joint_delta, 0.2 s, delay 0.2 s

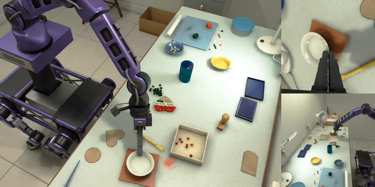R joints 2 55 -15 78 -27 31 -15, 669 -224 44, 25 -47 -85, -40 74 -53, 2. Torso joints 46. Camera 847 -571 828, -29 57 -77, 89 45 0

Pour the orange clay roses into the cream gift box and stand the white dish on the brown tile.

R500504498503500493504498
